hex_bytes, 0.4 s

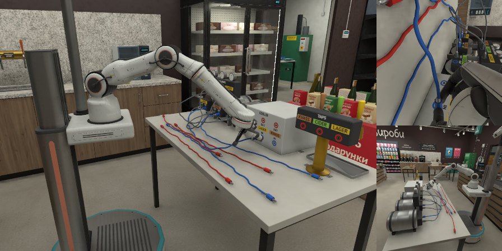R 358 491 1252, 74 60 31, -39 1 92, 2, tips 23 49 154, 26 81 155, 9 64 89, -14 60 80, -31 60 72. Base. Camera 1362, 0 32 95, 100 1 0

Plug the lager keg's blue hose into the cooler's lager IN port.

73C96E85672F7D0751FFF8068397D98067D37E680080080080180E7F8800800800800800800
